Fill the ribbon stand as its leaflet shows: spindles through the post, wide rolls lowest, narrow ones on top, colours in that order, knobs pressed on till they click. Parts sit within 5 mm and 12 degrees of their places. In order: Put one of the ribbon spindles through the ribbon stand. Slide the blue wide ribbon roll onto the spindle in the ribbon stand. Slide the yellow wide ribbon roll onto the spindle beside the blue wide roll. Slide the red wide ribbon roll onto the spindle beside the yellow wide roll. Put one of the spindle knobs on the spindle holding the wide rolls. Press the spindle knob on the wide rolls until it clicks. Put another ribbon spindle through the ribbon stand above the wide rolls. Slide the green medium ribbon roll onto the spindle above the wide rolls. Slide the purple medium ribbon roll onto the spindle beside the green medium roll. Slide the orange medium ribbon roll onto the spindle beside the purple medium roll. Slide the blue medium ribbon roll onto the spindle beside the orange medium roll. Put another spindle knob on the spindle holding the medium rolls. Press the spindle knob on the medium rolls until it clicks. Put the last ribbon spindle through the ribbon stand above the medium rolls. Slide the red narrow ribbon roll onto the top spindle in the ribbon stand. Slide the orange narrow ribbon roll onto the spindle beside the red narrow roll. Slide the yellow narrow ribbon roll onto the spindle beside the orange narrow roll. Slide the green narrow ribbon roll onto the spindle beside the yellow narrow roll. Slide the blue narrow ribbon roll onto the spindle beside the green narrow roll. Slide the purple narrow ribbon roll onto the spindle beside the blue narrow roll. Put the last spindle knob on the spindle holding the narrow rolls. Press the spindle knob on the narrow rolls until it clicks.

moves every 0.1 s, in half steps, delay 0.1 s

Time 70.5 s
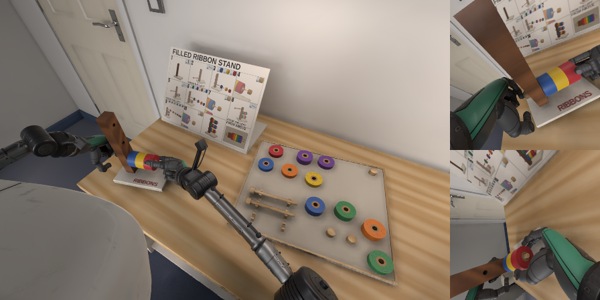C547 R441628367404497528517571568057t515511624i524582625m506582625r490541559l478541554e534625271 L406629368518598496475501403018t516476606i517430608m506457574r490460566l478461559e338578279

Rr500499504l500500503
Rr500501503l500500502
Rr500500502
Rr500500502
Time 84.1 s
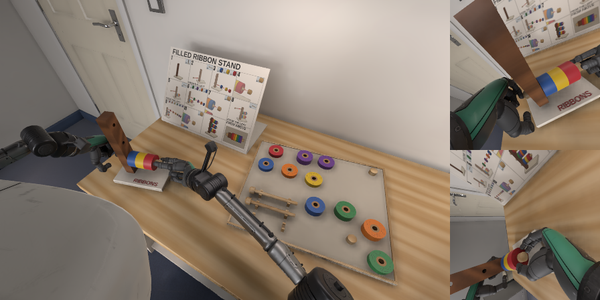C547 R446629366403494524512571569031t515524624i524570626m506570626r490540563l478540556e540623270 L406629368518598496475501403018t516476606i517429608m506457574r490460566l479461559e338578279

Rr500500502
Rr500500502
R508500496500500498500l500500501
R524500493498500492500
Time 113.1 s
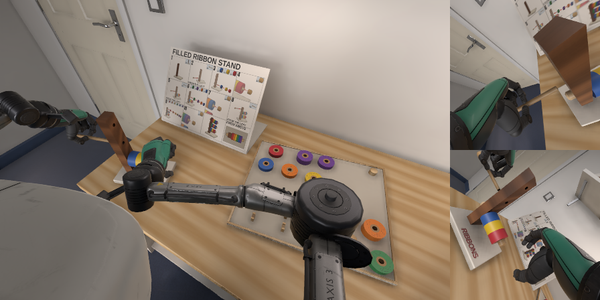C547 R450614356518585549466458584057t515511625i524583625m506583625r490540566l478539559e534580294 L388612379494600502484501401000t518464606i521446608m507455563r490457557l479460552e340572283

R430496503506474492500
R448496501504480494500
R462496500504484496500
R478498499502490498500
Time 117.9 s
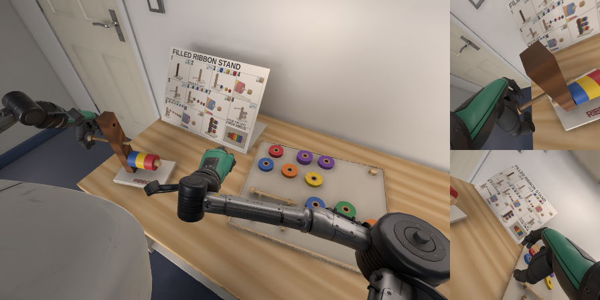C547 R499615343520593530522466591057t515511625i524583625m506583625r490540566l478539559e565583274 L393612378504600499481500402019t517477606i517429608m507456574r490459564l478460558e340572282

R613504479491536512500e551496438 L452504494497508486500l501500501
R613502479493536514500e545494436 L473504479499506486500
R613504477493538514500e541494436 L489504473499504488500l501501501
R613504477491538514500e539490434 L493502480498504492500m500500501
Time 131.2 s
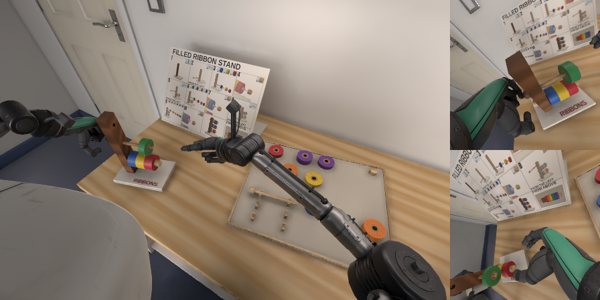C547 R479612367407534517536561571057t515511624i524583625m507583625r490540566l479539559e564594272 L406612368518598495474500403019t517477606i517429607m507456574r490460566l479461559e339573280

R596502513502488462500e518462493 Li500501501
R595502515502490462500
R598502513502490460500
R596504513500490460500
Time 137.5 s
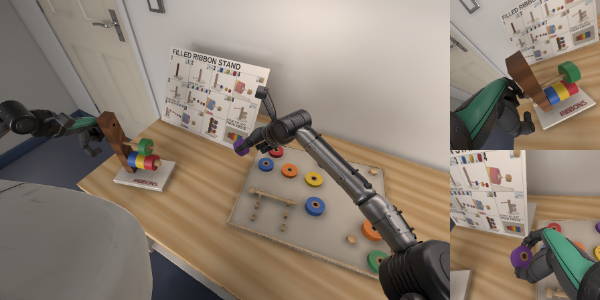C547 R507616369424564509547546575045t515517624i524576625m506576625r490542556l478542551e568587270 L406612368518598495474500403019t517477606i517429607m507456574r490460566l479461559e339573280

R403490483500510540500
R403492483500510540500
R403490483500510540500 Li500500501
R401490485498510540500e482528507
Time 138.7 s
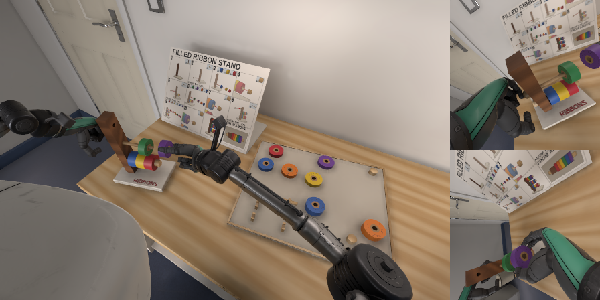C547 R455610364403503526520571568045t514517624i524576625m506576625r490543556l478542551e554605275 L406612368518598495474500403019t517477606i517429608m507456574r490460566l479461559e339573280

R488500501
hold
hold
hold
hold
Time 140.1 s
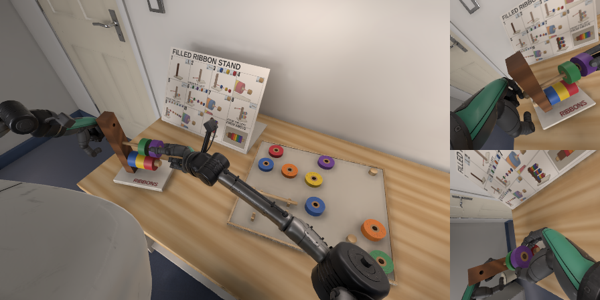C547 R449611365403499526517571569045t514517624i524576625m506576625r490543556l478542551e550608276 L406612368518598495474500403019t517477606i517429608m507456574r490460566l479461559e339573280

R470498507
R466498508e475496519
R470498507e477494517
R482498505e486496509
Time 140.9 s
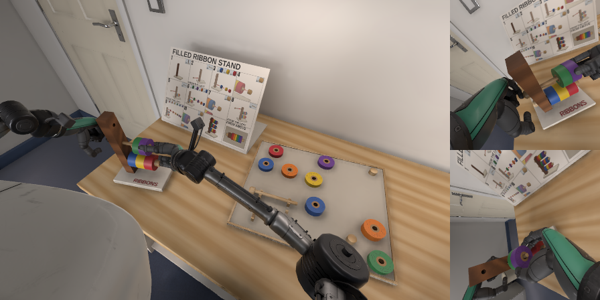C547 R441611367403499526517571568045t514517624i524576625m506576625r490543556l478542551e544608280 L406612368518598495474500403019t517477606i517429607m507456574r490460566l479461559e339573280

hold
Rt502514498i499493499m500493498
Rt501505500i500498500m500498500
Rt500499500i500501500m500501500
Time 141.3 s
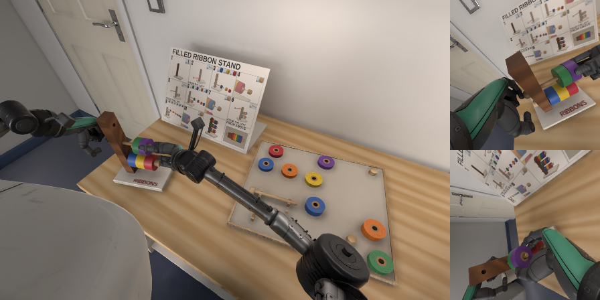C547 R441611367403499526517571568045t514517624i523576625m506576625r490543556l478542551e544608280 L406612368518598495474500403019t517477606i517430608m507456574r490460566l479461559e339573280

Ri500501500
Rt500499500i500502500m500502500 Li500499500
Rt500498500i500502500m500502500 Li500499499
Rt500495500i500505500m500505500r500499501l500499501
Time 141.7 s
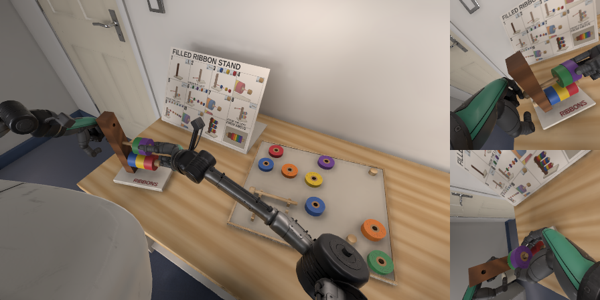C547 R441611367403499526517571568049t514514625i524578625m506578626r490543556l478542551e544608280 L406612368518598495474500403019t517477606i517430608m507456574r490460566l479461559e339573280

Rt500496500i500504500r500497503l500500503
Rt501498500r500498506l500499504
Rr500499504
Rr500500503l501498504
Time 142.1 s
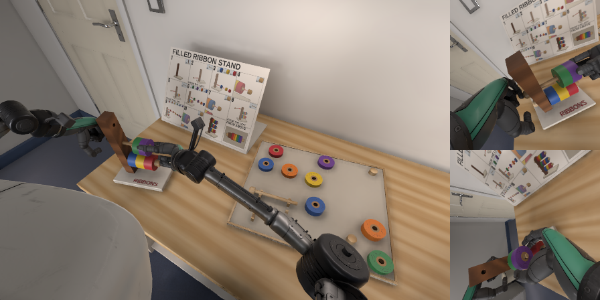C547 R441611367403499526517571568057t514510625i524583625m506583625r490540560l478541555e544608280 L406612368518598495474500403019t517477606i517429607m507456574r490460566l479461559e339573280

Rr500501504
Rl501499503
Rr500500502 Li500500501
R504500498r500500502
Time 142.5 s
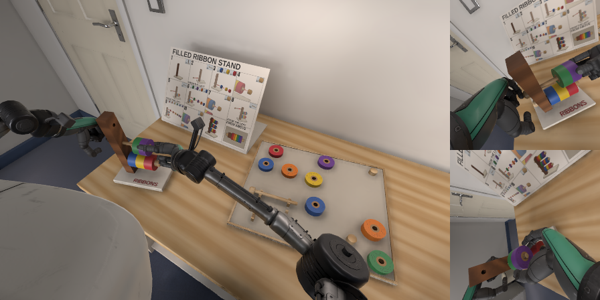C547 R441611367403499526517571568057t515510625i524583625m506583625r490541564l479539559e544608280 L406612368518598495474500403019t517477606i517429607m507456574r490460566l479461559e339573280

R520500495l500500501
R541498490r500500501 Li500501500
R567496483500498498500
R587494478498498496500
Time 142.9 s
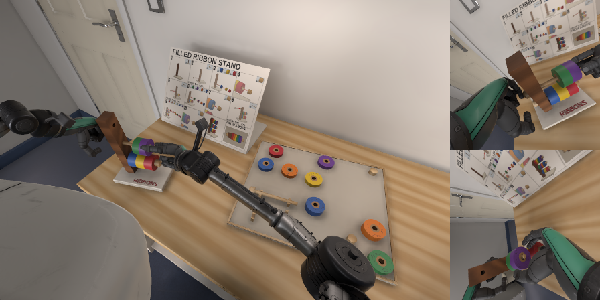C547 R447610366403499526518571568057t515510625i524583625m506583625r490540566l478539560e550607277 L406612368518598495474500403019t517477606i517430608m507456574r490460566l479461559e339573280

R603490477498500492500
R609488477499500488500e577462450
R611492475497498482500e573452449
R611500473495498476500
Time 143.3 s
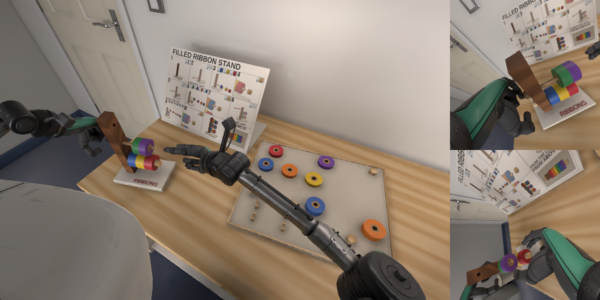C547 R467609361404505526522570568058t515510625i524583625m506583625r490540566l478539560e565601267 L406612368518598495474500403019t517477606i517430608m507456574r490460566l479461559e339573280

R610508471493496470500 Li500500499
R609512473494496466500
R607512473494496464500
R607514473492498462500
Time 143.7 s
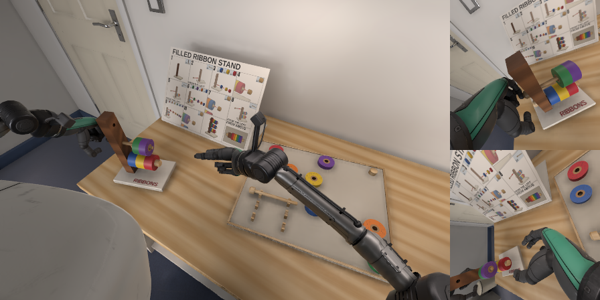C547 R487611356406523524533568565058t515510625i524583625m506583625r490540566l478539560e573595260 L406612368518598495474500403019t517477606i517430607m507456574r490460566l479461559e339573280

R608516471492498462500
R608516471492498462500e528462459
R606518471492496462500 Li500499500
R605518473492496460500
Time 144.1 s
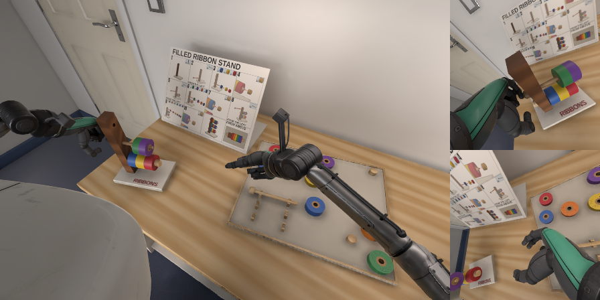C547 R508615350415548521549561563058t515510625i524583625m506583625r490540566l478539560e579588250 L406612368518598495474500403019t517477606i517430607m507456574r490460566l479461559e339573280

R605518473492496460500
R605518473494498462500 Li500500501
R606518471494498462500
R604518471492498462500
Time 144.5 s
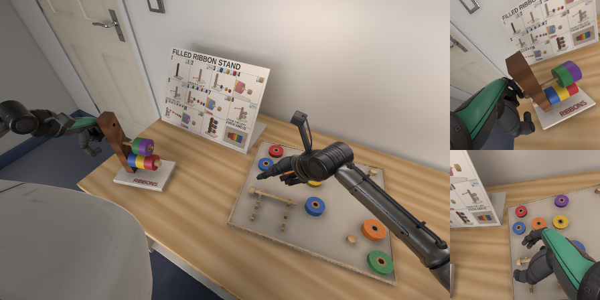C547 R533620343432572516564547561058t515510625i524583625m506583625r490540566l478539560e583582241 L406612368518598495474500403019t517477606i517429608m507456574r490460566l479461559e339573280

R604518471492498462500
R601518473492498462500
R602518471492498462500 Li500501500
R602516467492498462500
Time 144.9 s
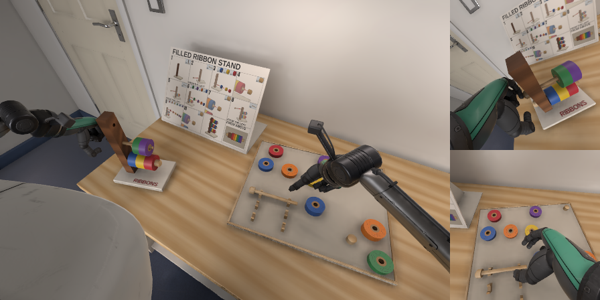C547 R552624338450586511572534560058t515510625i524583625m506583625r490540566l478539560e584580236 L406612368518598495474500403019t517477606i517429608m507456574r490460566l479461559e339573280

R600512461494498462500
R598504457494498464500
R593494446494498466500 Li500500499
R587484440493498470500
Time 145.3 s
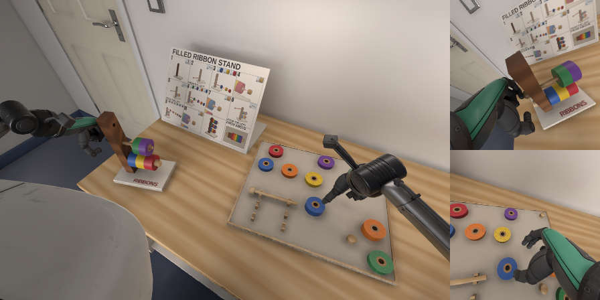C547 R576626329477597505579516560058t515510625i524583625m506583625r490540566l478539560e586577226 L406612368518598495474500403019t517477606i517430608m507456574r490460566l479461559e339573280

R571476433495498474500
R559474433497498480500
R543492442497498484500
R530514457497500486500
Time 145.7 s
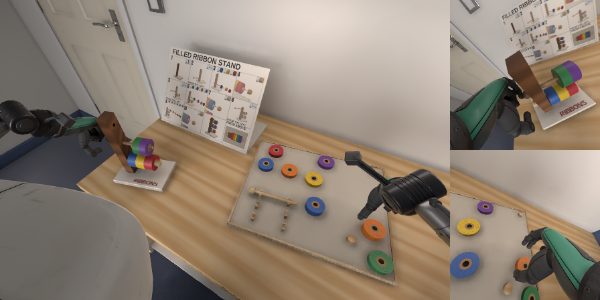C547 R589623317492600502580505560058t515510625i524583625m506583625r490540566l478539560e585572216 L406612368518598495474500403019t517477606i517430607m507456574r490460566l479461559e339573280

R515530477496500490500
R506530490
R502520498 Li500500501
hold
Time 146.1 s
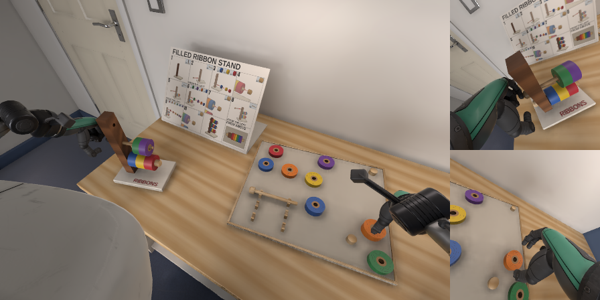C547 R593627311500600500580500561058t515510625i524583625m506583625r490540566l478539560e584570211 L406612368518598495474500403019t517477606i517430607m507456574r490460566l479461559e339573280

hold
hold
hold
R500516500
R500532500500502500500
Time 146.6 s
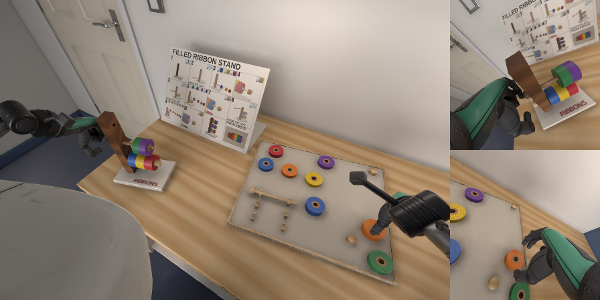C547 R594628311500600500580500560058t515510625i524583625m506583625r490540566l478539560e585570211 L406612368518598495474500403019t517477606i517430608m507456574r490460566l479461559e339573280

R500544500
R500542500
R500534500
R498524500 Li500500499
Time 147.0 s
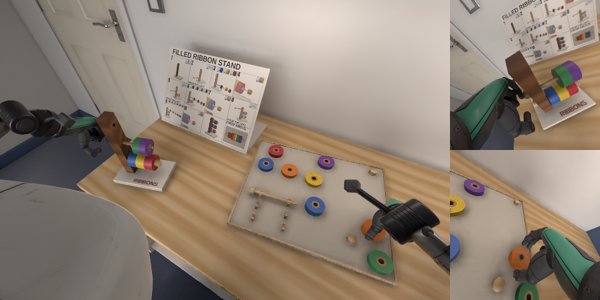C547 R594637311500600500580500560058t515510625i524583625m506583625r490540566l478539560e585572213 L406612368518598495474500403019t517477606i517430608m507456574r490460566l479461559e339573280

hold
hold
R500500500
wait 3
Rt500503500i500497500m500497500 Li500500501
Rt500505500i500495500m500495500
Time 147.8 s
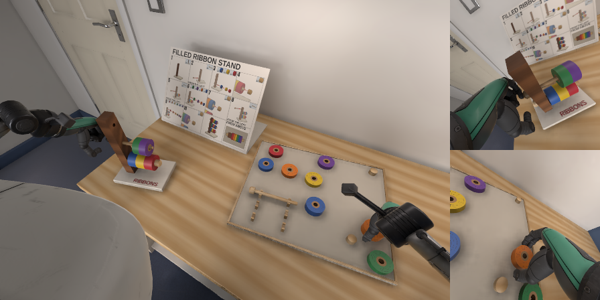C547 R594638311500600500580500560057t515510625i524583625m506583625r490540566l478539560e585572213 L406612368518598495474500403019t517477606i517430607m507456574r490460566l479461559e339573280

Ri500495500m500495500
Rt500504500i500495500m500495500
Rt500504500i500496500m500495500
Rt500502500i500499500m500499500
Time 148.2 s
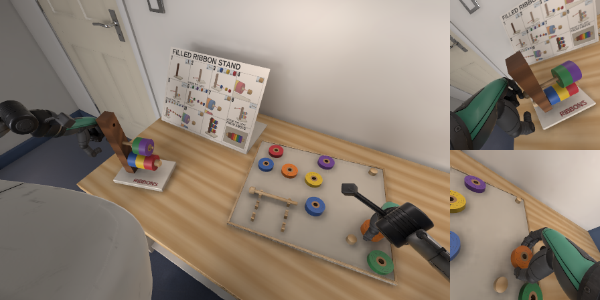C547 R594638311500600500580500560047t515515625i524577625m506577626r490540566l478539560e585572213 L406612368518598495474500403019t517477606i517430608m507456574r490460566l479461559e339573280

Rt501510499i500497500m500497499r500500498l501500498
Rt501517497i499494499m500494498r500500497
R500496500t501517497i499493499m500492498r500500497l501500497
R500476500500500502500t501518496i499490498m500489497r500500497 Li500499499
R500454502502500504500t501517497r500500497l501501497
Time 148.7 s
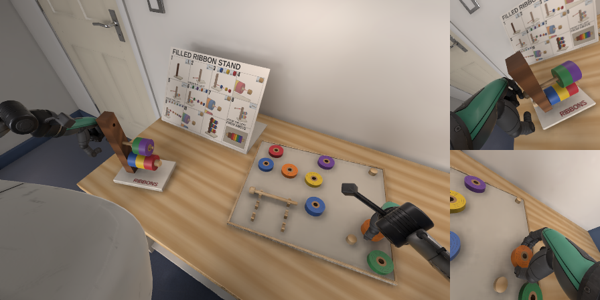C547 R594637311499600500580501560044t515517624i524576625m506577625r490540563l479539557e585572213 L406612368518598495474500403019t517477606i517429608m507456574r490460566l479461559e339573280

R489442512502500508500r500500497
R475446527503502514500i499491499r500500497l500500498
R448474546503502518500r500501497l500500498
R427500557503502520500 Li500501500
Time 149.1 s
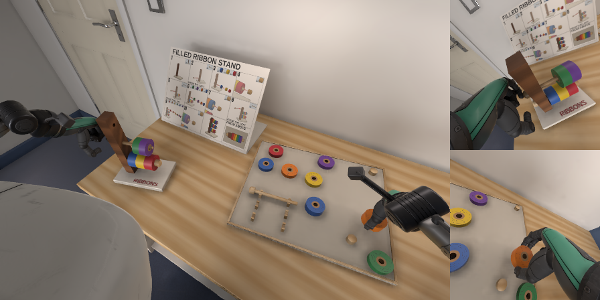C547 R588627316491600502580506559044t515517624i524575625m506576625r490540559l479540554e585572216 L406612368518598495474500403019t517477606i517429607m507456574r490460566l479461559e339573280

R409504554505500524500r500501498l500501498e505520554
R402490545507502530500 Li500501501
R398478539508502532500
R396482533506502536500t500517497m500491498r500501499l500501499
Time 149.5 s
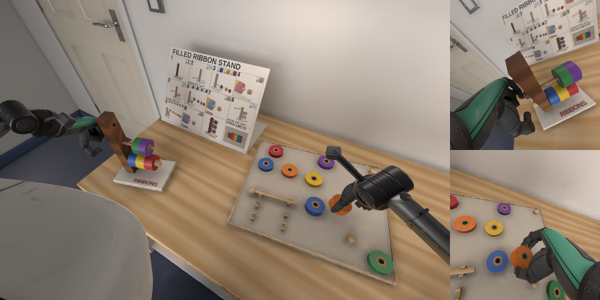C547 R568626326472596507579519559044t515517624i524575625m506576625r490541557l479541552e586576226 L406612368518598495474500403019t517477606i517429608m507456574r490460566l479461559e339573280

R396484533506502536500
R396484535506502538500
R396484535508502538500
R398484533508502538500
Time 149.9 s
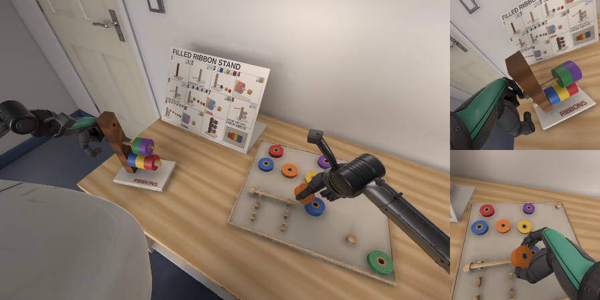C547 R549623333451587511573534559044t515517624i524575625m506576625r490542556l478541551e585578232 L406612368518598495474500403019t517477606i517430608m507456574r490460566l479461559e339573280

R396484533508502536500
R396486535506502536500e490514544
R394486535506502538500 Li500500499
R396484535508502538500
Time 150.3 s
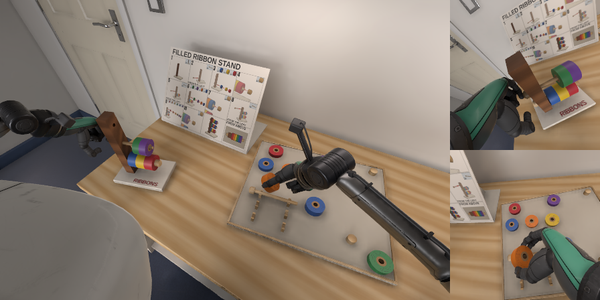C547 R524620341429569516562550560044t515517624i524575625m506576625r490542556l478541551e583582243 L406612368518598495474500403019t517477606i517430608m507456574r490460566l479461559e339573280

R394486533508502538500
R394486533508502538500
R394486533508502536500
R396486533508502536500e474528547
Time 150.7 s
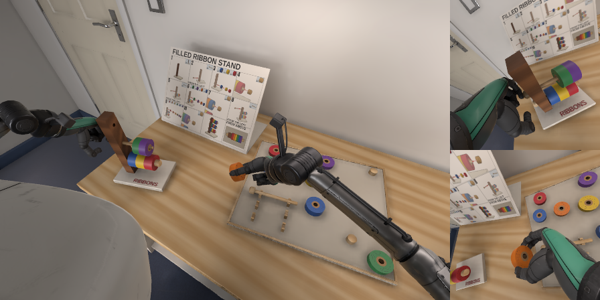C547 R502616348414547520548562562044t515517624i524575625m506576625r490542556l478541551e578589252 L406612368518598495474500403019t517477606i517430607m507456574r490460566l479461559e339573280

R394486533508502538500e468530548
R394486533508502538500e462534548 Li500500501
R392486535508504536500e456540550
R394488533508502536500t502516498i499492499r499501499
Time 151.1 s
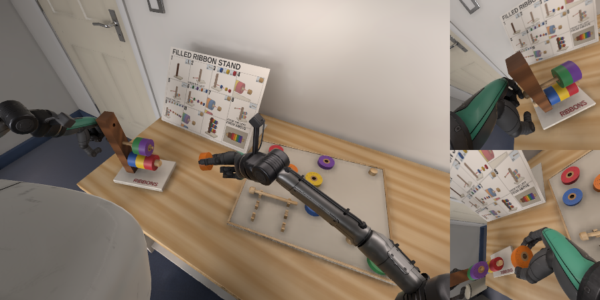C547 R481612356405522523532569565044t515517624i524575625m506576625r490542556l478541551e571595262 L406612368518598495474500403019t517477606i517429608m507456574r490460566l479461559e339572280

R398490531506502532500
R406492530505502524500
R417496524503502516500m500492498
R431498519504502510500e454518534
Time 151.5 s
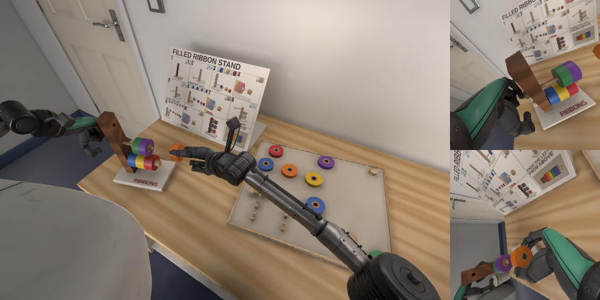C547 R461610362403504524520571567044t515516625i524575626m506576625r490543556l478541551e559603271 L406612368518598495475500403019t517477606i517430608m507456574r490460566l479461559e339573280

R451500512 Li500500499
R468500508502502502500t501515497
R484500505i499493499
hold
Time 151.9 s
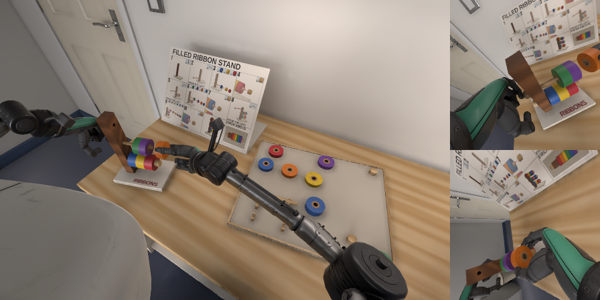C547 R453611364403501525519571568044t515516624i524575626m506576625r490543556l478541551e554605275 L406612368518598495474500403019t517477606i517430607m507456574r490460566l479461559e339573280

R500498500
Rt501517497i499492498
hold
hold
R494500500500500504500t501518497i499491499m500491498 Li500500501
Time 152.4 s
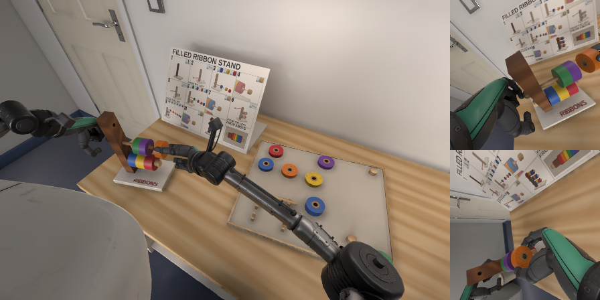C547 R453610364403501526519571568044t515516624i524575625m506576625r490543556l478541551e554605275 L406612368518598495474500403019t517477606i517430607m507456574r490460566l479461559e339573280

R488502501502502506500
R484502501502504506500
R484502501502504506500
R488500501
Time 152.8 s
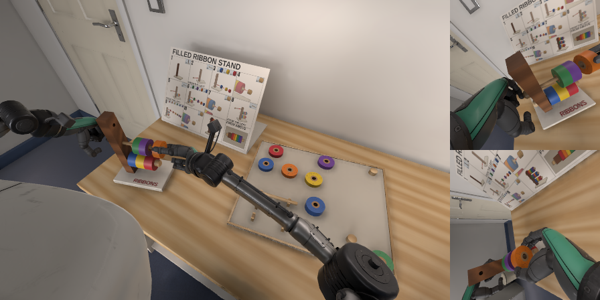C547 R451611365404498527518571568044t515516624i524575625m506576625r490543556l478541551e551608275 L406612368518598495474500403019t517477606i517429608m507456574r490460566l479461559e339573280

R490500504
R490498504
R490500504
R486500503t500517498i499492499 Li500500499
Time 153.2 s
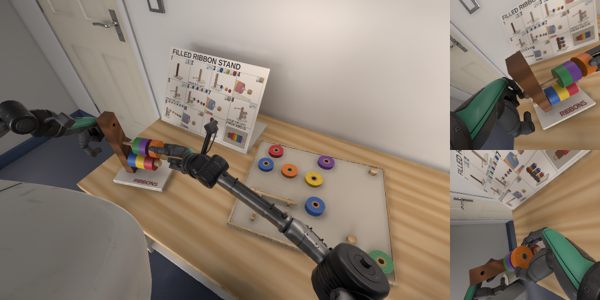C547 R449611365404497528517571568044t515516624i524575625m506576625r490543556l478541551e549608276 L406612368518598495474500403019t517477606i517429608m507456574r490460566l479461559e339573280

R480498503
R474498505
R474498507t501516497m500492498e479498513
R476498507t501515497i499493498e483496513
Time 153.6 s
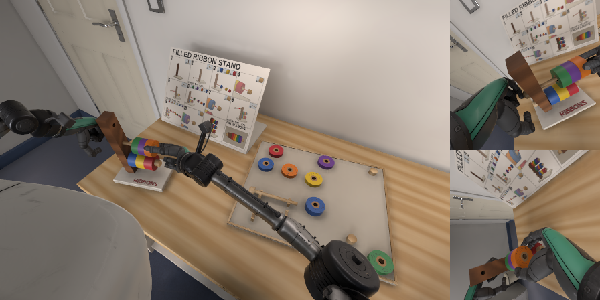C547 R444611366404497528517571568044t515516625i524575626m506576625r490543556l478541551e545609279 L406612368518598495474500403019t517477606i517429607m507456574r490460566l479461559e339573280

R482498505t501514498i499493499m500493498
hold
R496498500t501517497m500492498
Ri499492499 Li500500501
